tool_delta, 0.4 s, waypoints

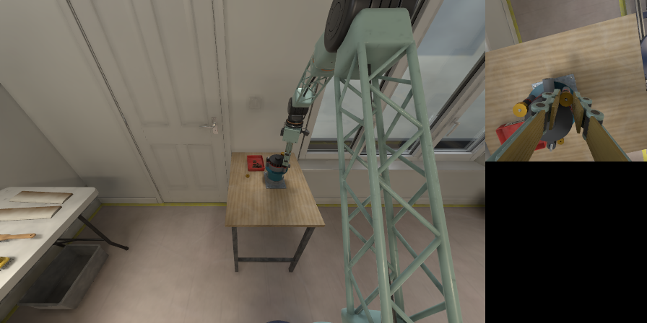R 273 613 799, 0 100 0, -38 0 -93, 27. Base. Camera 830, 0 61 79, 100 0 0

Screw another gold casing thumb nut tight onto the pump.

R500500500500500578491 B500500500
